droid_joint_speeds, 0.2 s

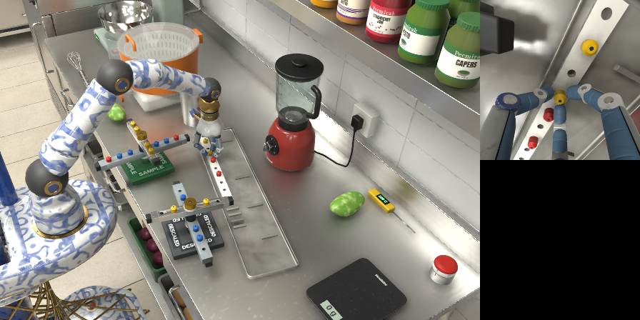R joints -5 38 1 84 -1 58 22, 587 52 30, 0 0 -100, 96 -27 0, 21, tips 0 -18 147, 16 9 147, -16 9 147. Torso joints 522. Base. Camera 27 -1113 1107, 38 65 -65, 87 -49 2

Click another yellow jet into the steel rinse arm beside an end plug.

[0.00, 0.00, 0.00, 0.01, 0.00, 0.00, 0.00, 0.92, 0.000, 0.014, 0.000, -0.014, -0.005, 0.000, 0.013, -0.004, 0.000, 0.000, 0.000, 0.000, 0.00]
